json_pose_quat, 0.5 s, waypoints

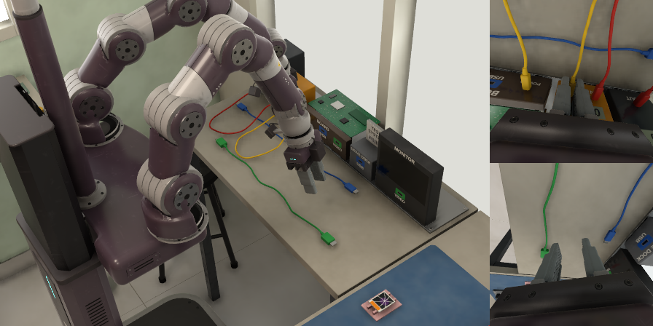R 409 -211 883, 12 -24 -96, 91 42 1, 37. L 554 87 853, 18 0 -98, 3 100 0, 11. Base. Camera -346 -1136 2051, 39 63 -68, 81 -58 -7
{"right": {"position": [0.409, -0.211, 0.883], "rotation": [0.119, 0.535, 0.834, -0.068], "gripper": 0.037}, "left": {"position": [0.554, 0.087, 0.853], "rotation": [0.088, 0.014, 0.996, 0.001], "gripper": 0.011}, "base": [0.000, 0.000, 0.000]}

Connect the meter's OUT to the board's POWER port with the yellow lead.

{"right": {"position": [0.368, -0.283, 0.869], "rotation": [0.115, 0.672, 0.724, -0.102]}, "left": {"position": [0.563, 0.086, 0.854], "rotation": [0.103, 0.013, 0.995, -0.001], "gripper": 0.000}}
